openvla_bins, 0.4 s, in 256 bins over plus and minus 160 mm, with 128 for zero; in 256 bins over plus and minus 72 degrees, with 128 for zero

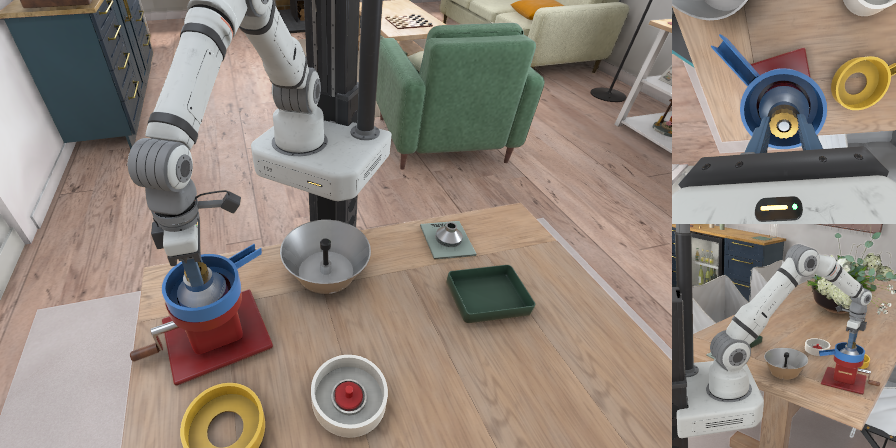R -251 83 745, 0 75 66, 25 64 -73, 37. Base. Camera 756, 0 -75 -66

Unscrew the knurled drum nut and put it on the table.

128 128 127 128 74 81 66 128 128 128
